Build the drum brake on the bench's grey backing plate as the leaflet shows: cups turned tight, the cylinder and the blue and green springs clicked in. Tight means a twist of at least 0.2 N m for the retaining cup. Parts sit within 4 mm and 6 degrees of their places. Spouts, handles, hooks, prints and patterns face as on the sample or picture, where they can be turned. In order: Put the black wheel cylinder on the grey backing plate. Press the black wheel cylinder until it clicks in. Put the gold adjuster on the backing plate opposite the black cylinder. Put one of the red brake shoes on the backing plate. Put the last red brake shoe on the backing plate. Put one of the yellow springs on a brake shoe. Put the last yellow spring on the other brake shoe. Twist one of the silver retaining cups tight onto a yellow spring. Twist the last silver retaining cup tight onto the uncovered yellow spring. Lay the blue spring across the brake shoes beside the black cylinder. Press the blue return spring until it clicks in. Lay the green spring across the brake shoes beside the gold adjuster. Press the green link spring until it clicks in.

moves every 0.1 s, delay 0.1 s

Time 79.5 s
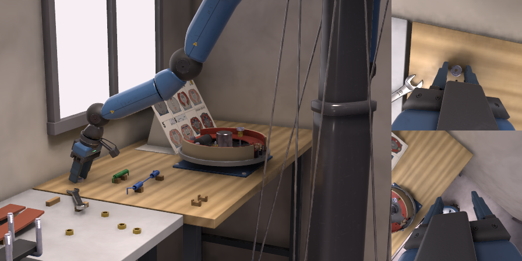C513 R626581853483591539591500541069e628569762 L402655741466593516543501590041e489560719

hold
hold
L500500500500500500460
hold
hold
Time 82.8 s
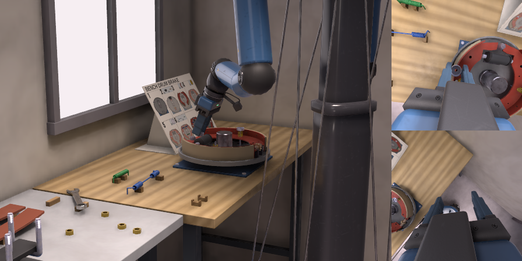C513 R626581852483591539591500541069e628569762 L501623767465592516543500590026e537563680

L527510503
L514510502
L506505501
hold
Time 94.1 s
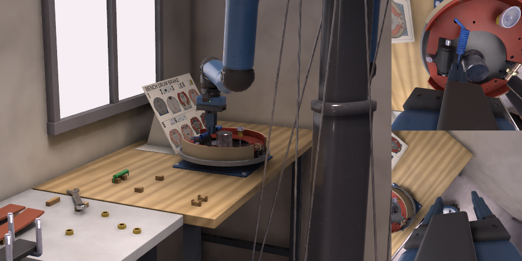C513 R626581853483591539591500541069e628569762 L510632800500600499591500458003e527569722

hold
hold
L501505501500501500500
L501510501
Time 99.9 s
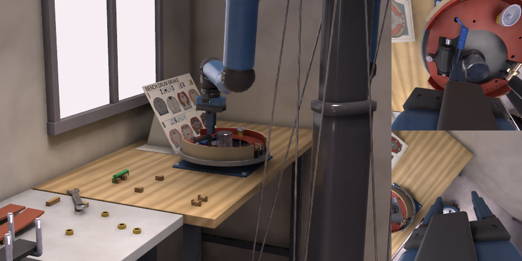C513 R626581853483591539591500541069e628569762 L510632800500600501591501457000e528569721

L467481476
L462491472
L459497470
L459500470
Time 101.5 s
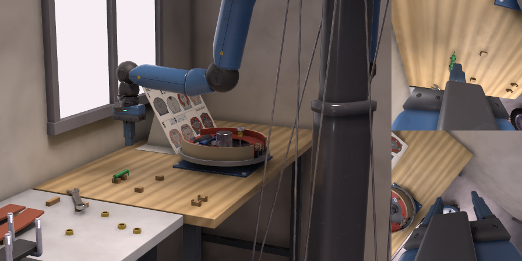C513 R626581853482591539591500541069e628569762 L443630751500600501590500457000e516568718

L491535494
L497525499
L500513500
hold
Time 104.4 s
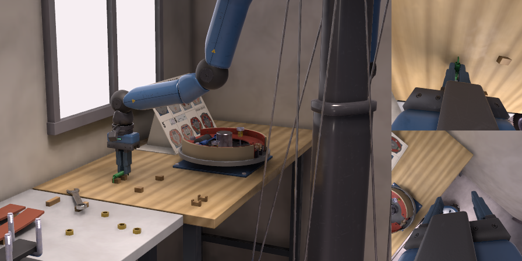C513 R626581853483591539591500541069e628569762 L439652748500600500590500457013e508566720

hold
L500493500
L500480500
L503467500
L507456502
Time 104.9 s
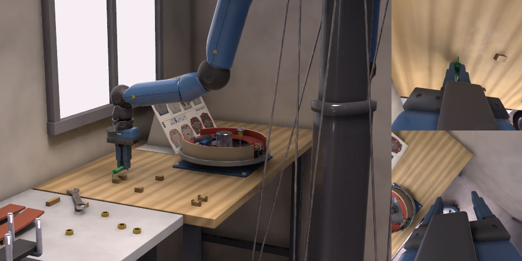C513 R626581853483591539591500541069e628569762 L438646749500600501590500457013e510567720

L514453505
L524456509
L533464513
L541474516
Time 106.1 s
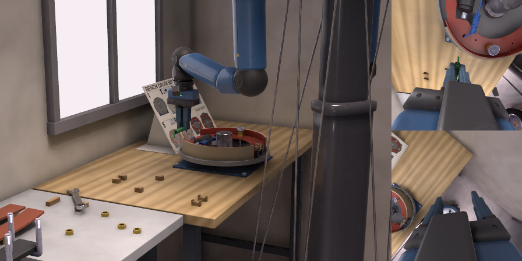C513 R626581853483591539591500541069e628569762 L489620768499600500590501457013e536569704

L551500519
L551500520
L550500520
L550500520
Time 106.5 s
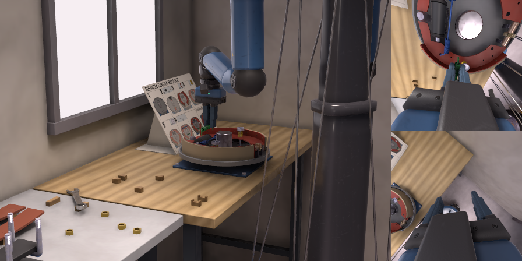C513 R626581852483591539591500541069e628569762 L511620777499600500590501457013e534569700

L550501520
L550502519
L548508518
L543518517
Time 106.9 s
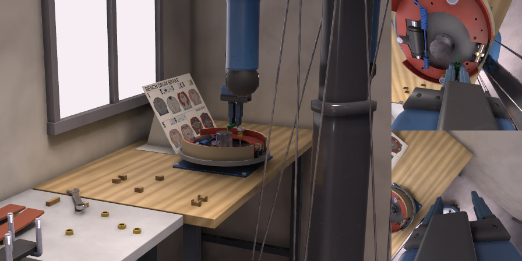C513 R626581853483591539591500541069e628569762 L533621785499600500590501457013e530569704

L532524513
L516526506
L505520502
L501509500
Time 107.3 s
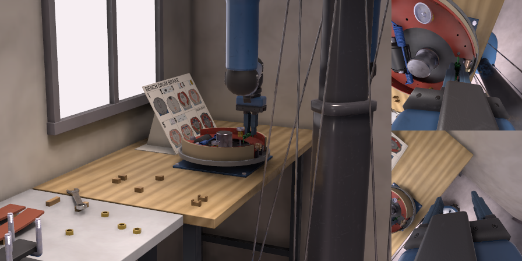C513 R627581853483591539591500541069e628569762 L544631790500600500590500457013e530569711

hold
hold
hold
L501505501
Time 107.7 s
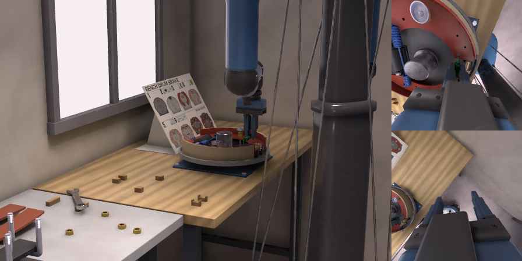C513 R626581852483591539591500541069e628569762 L544632790500600500590500457013e530569711

L501511501
L501511501
L500509500
L500505500
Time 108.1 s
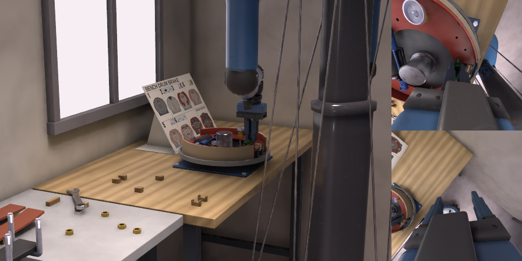C513 R626581853483591539591500541069e628569762 L545636790500600500590500457013e530569712

hold
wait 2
L500500500
L500500500499500500510
L500500500499500500504
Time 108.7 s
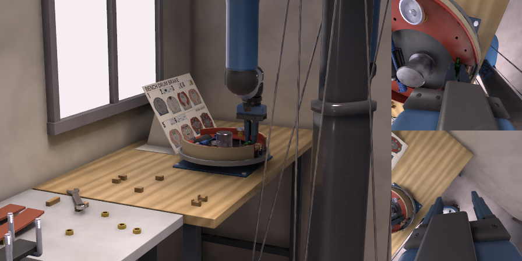C513 R626581853483591539591500541069e628569762 L545637790500600500590500457013e530569712

hold
hold
hold
hold
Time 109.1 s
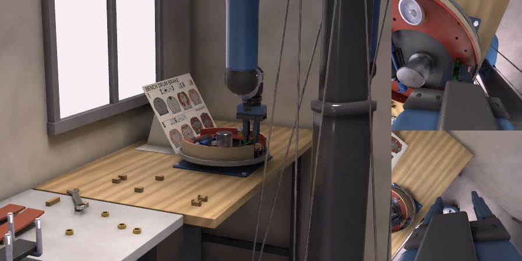C513 R626581853483591539591500541069e628569762 L545637790500600499590500457019e530569712

hold
hold
L500496499
L500488500
L495487496
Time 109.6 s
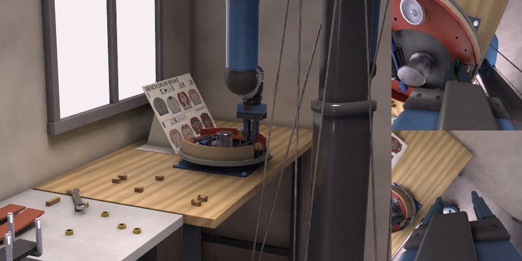C513 R626581853483591539591500541069e628569762 L545636790500600500590500457017e530569712

L486494490
L485500489501499500500
L492504494
L497509499500500500500
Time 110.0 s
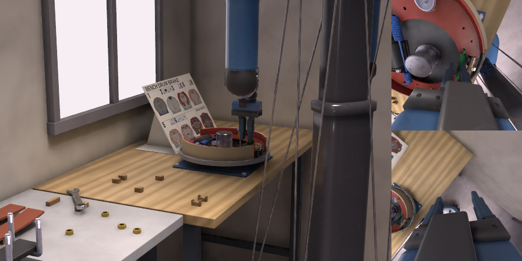C513 R626581853482591539591500541069e628569762 L540634786500600500591500458017e529569708

L499513501
L500513502
L499515501
L499515502
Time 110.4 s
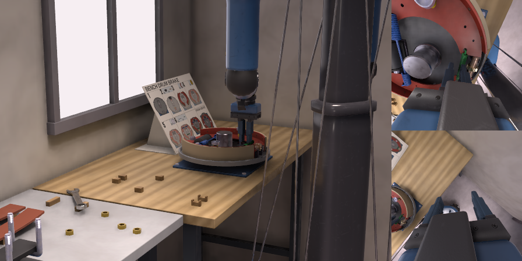C513 R627581852482590539591500541069e628569762 L539635786501600500590499457017e529569708

hold
L499511501
L500505501
L500501500
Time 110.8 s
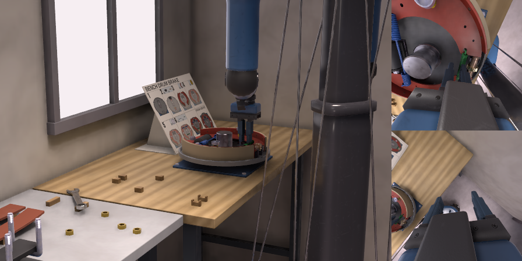C513 R627581852482590539591500541069e628569761 L539635786501600499590498457017e529569708

hold
hold
hold
hold
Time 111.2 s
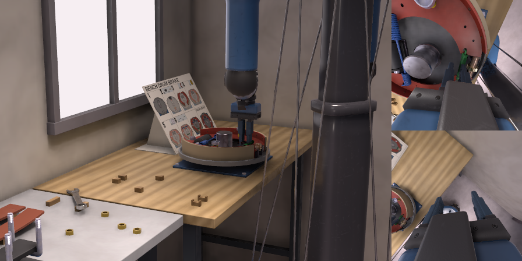C513 R626581853483591539591500541069e628569762 L539635786501600500590499457017e529569707

R500501500500500500525 L501489501500500500540
L501476500500500500540
L501464496500500500540
L503458490500500500540
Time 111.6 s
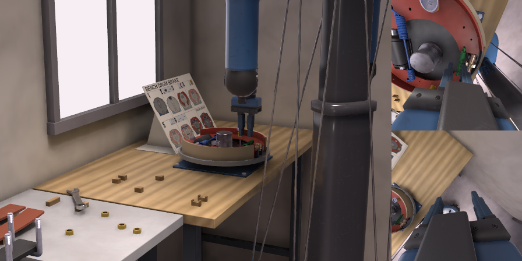C513 R626582853483591539591500541069e628569762 L540630787501600500590500457021e529569707

L507459480500500500540
L511464470500500500540
L513472462500500500530
L515478458
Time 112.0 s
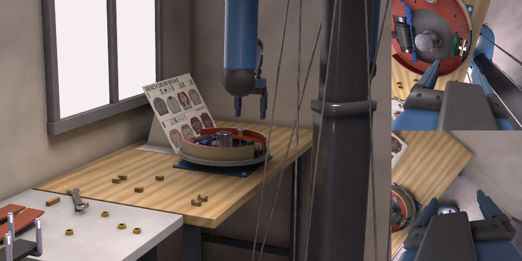C513 R626582852482591539591500541094e628569762 L543611776500600501590500457085e528569701

L515482457499500500500
L514485459
L512488467
L509492477
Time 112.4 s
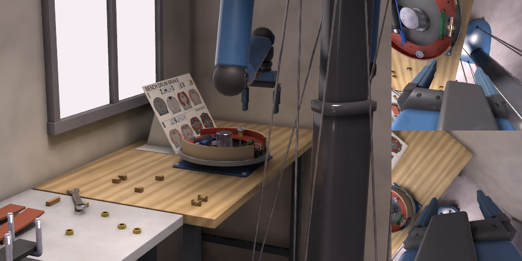C513 R626581852482591539591500541094e628569761 L549603758500600501590500457094e520566688

L505496488
L501499496
hold
hold
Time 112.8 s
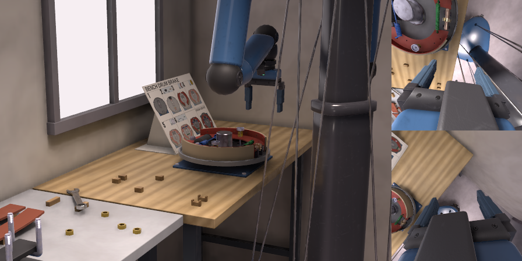C513 R626581852483591539591500541094e628569761 L551601753500600500590500457094e516564685

hold
hold
L501500500
R501500500
L501500499
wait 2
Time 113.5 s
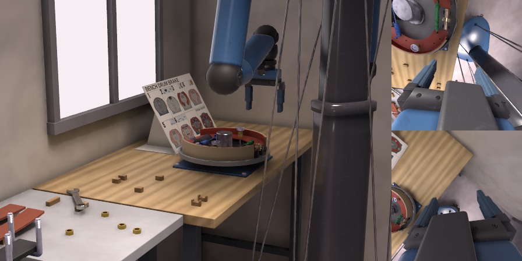C513 R627582852482591539591500541094e628569761 L551602753500600500590500457094e516564685

hold
hold
hold
hold
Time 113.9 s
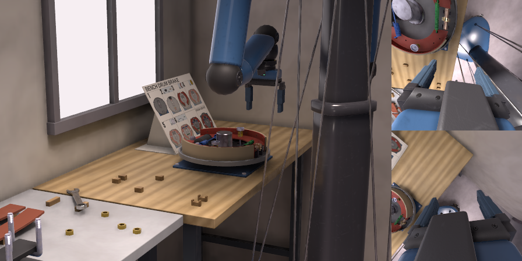C513 R627582852483591539591500541094e628569762 L552602753500600500590500457094e516564685

hold
hold
hold
hold
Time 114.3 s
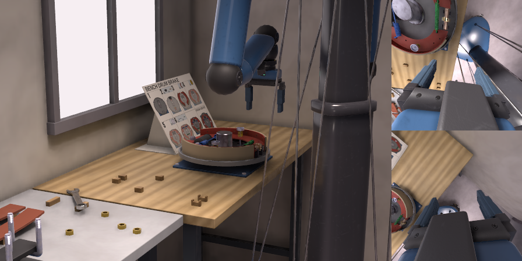C513 R627582852483591539591500541094e628569762 L552602753500600500590500457094e516564685

done
